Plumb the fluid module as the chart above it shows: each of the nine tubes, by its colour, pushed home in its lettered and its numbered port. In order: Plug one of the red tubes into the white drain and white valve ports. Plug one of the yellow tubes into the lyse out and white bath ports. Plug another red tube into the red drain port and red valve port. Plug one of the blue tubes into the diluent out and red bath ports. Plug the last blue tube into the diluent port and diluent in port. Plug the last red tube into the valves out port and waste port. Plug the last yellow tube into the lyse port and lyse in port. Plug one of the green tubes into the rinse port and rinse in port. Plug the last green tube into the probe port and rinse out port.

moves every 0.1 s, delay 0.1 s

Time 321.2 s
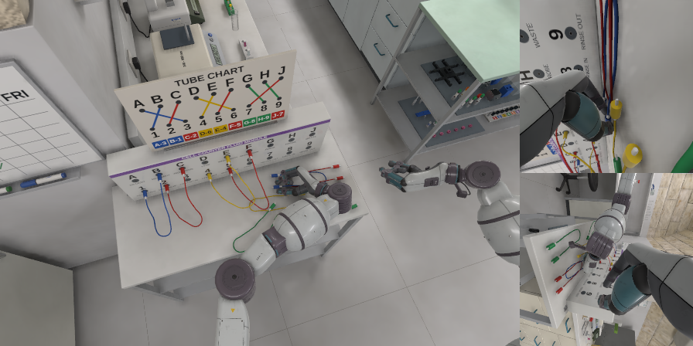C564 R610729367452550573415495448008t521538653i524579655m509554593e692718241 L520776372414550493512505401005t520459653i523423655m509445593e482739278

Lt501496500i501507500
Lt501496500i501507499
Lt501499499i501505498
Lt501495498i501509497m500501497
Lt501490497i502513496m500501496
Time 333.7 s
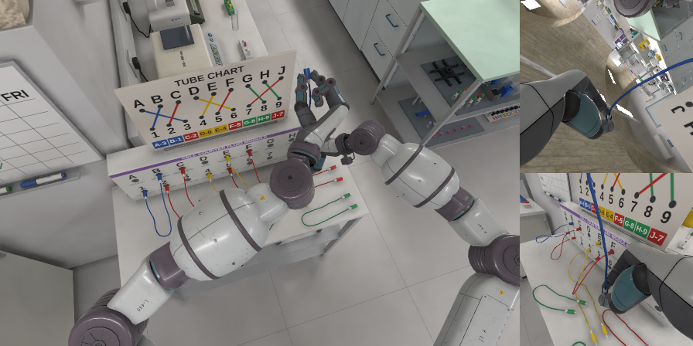C564 R535728364470590467425499566000t521542653i525570656m509554587e649692285 L527629372471483594404505472000t521457653i524427655m509445581e428665250

Rm500500496 L499501499
R501499500504498500500 L492509494498500499500
R503499501509495499500m500500496 L484520489496500499500
R505499500513493498500 L475530482494500498500
R507499500516492497500t502511497m500500497e509498493 L469537479492501498500t501493498e465511481
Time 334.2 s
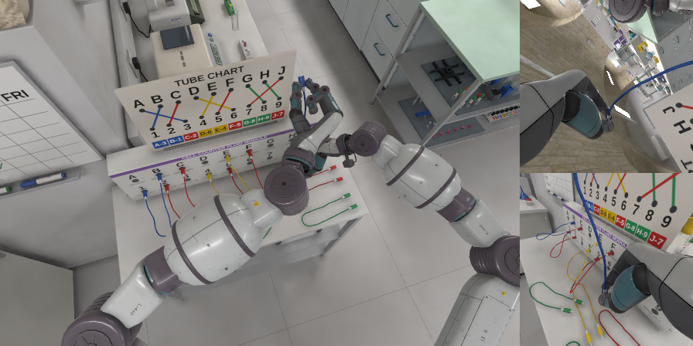C564 R536727365472592474422495563000t521541653i525570655m509554582e650693284 L523634369471486595404505472000t521457653i524427655m509445581e424667248

R508499500517492497500m500501498 L466540477491501497500t501491497i501508498m500500499e463511477
R506499500517491496500 L466539477491500497500t501490497i501509498m500500498
R501500499517491497500m500502498 L466539478491500497500t501490497i502511497
R495501498517492497500 L463539481491500498500t501489497i502512496
R484504496516492497500 L458538485492500498500i502513496e465516472
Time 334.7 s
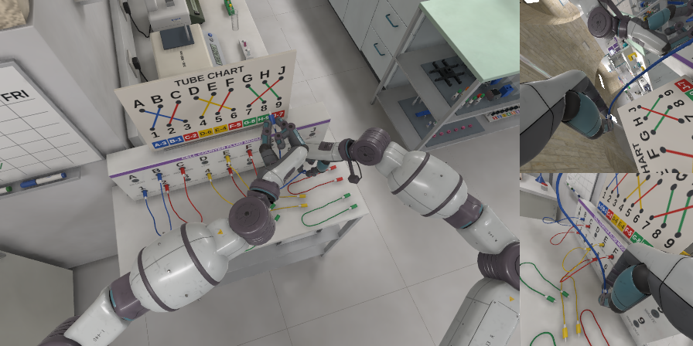C564 R539728366480598499413483547001t521541653i525570655m509556579e654693281 L506655358472501596404506472000t521456653i524427656m509445579e406674238

R472505494515492497500 L455534488493500498500i502512496m500499499e467514470
R464506492514493497500 L453532491493500498500t502488496e469515470
R462507492514493497500 L453532492493501498500e471515469
R463506492514493498500 L453533492493501498500e472515467
R464507492514493498500e484492508 L453532491494500498500e474514466
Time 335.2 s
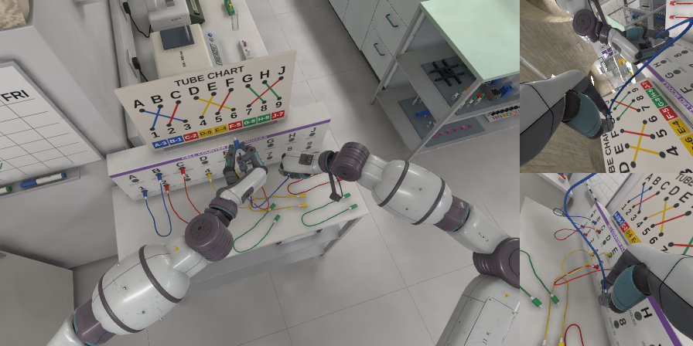C564 R522731364485596524407478529001t521541653i525570655m509556578e649690284 L481674352473514595404505472000t521455653i524427655m509444579e386684220

R464507492514493498500e482491508 L454532491494500498500e477512467
R463507492514492498500e481492509 L454532491493500498500t501490497i501510497
R463507492514492498500e480492509 L453533491493500498500t501491497i501509497
R463508492514493498500e479492509 L453532491494500498500t501493498i501508498
R463507492514493498500e477491509 L453532491494500498500t501494498i501507498
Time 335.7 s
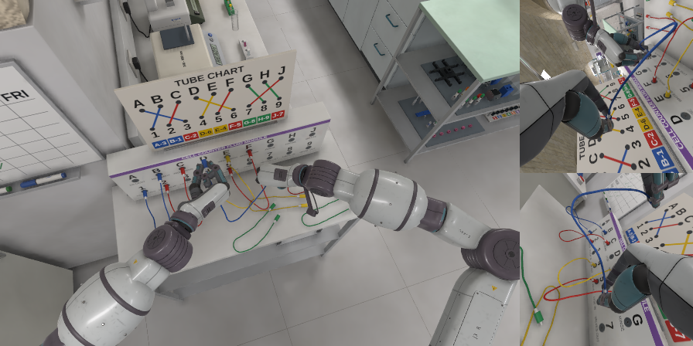C564 R503734361484588545403477511001t521541653i525570655m509556578e639686289 L457692347474525593404505472000t521456653i524427655m509444579e375691203

R463508492514493498500e476492509 L453532491493500498500t501495499i501506499m500501501
R464507492514493498500 L453532491493500498500i501506498m500501502e487517473
R464507492515493497500 L454532492494501498500t501493499i501507498e487523475
R464508493515493497500 L454533492494501498500t501494498i501506498e489520476
R463509492514492498500 L453533492494500498500m500500501e491517477
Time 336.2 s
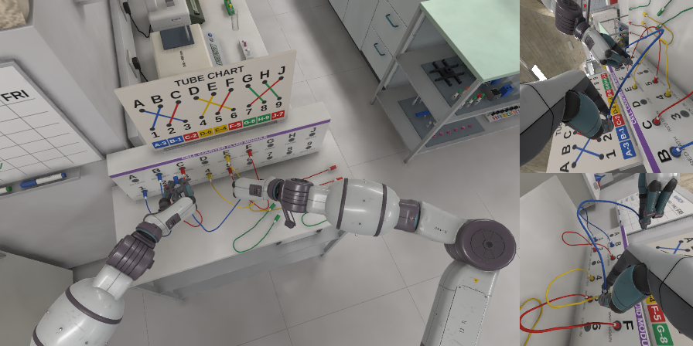C564 R486736358482576562402481495001t521541653i525570655m509556578e629683293 L436707343476534591404506472000t521456653i524427656m509445580e369697191

R464508493514492498500 L454532491494500499500e492517478
R465507493514493498500 L454532492493500499500m500500501
R464508493514493498500 L453531492493500498500
R464510494514493498500 L453532492494500498500
R466519495513493498500 L458533494495500498500e496518488
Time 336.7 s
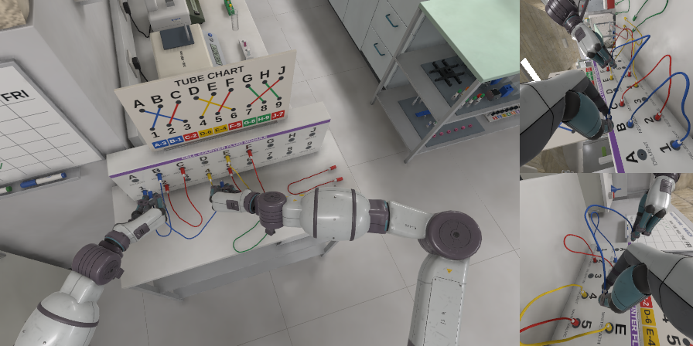C564 R467740356477560576403489479001t521541653i525570655m509556578e616688299 L412724339477545586404506472000t521456653i524427655m509445581e365707180

R470531497511494498500 L465532497495500499500e497513492
R473542499507497499500 L477527502
R473546501504499500500e476542512 L487521506
R464539500 L494514510
R456526501 L495507513
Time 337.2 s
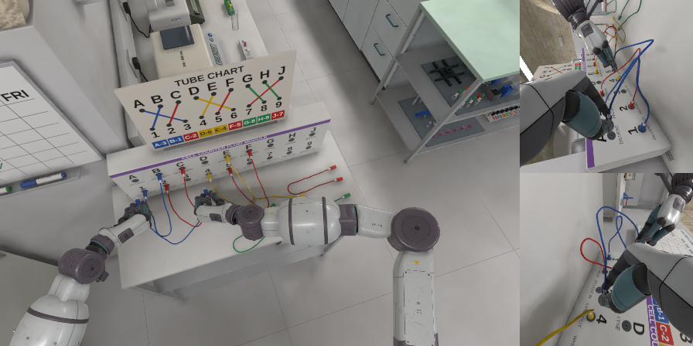C564 R450759356473550582404495472001t521541653i525570655m509556578e599708307 L398738339478550584404505472000t521456653i524427655m509445581e364715178

R460513507 L494503519
R472506516 L493501523e504499522
R487502516 L496500518e503498516
L500500508e502497508
Le500501500
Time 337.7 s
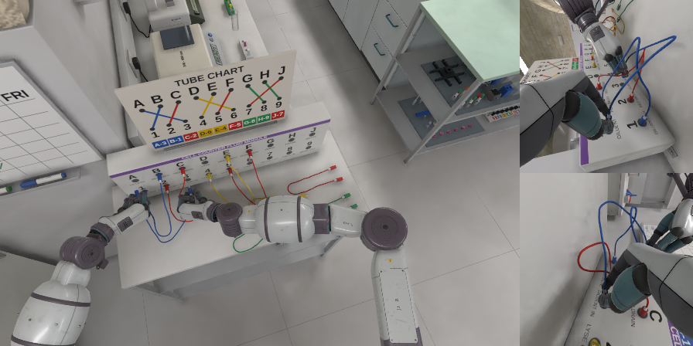C564 R437764361473550582404495472001t521541653i525570655m509556578e586712308 L396740348478550584404505472000t521456653i524427655m509445581e365715185

hold
hold
hold
hold
R501500501
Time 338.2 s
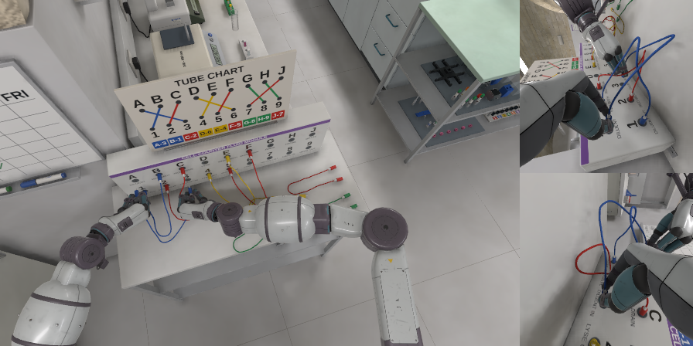C564 R437763361473550582404495472001t521541653i525570655m509556578e586712308 L396739347478550584404505471000t521456653i524427655m509445581e366715186

R501500501 L501499500
hold
L501500501
hold
hold
